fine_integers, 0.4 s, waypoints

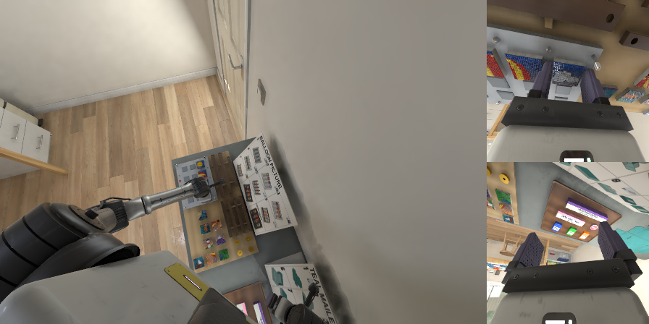R 75 -211 1077, -20 7 -98, -7 -100 -6, 94. L 248 290 858, 0 0 -100, -63 -77 0, 50. Base. Camera 207 31 1794, 30 20 -93, 56 -83 0
7452,-21069,107723,-30581,944,3196,9400,24793,28979,85766,-29562,10553,-17,5045,0,0,0

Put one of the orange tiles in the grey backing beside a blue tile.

7442,-21044,107723,-30579,944,3197,9400,21193,24041,89404,-31133,4124,19,5045,-4,-8,1
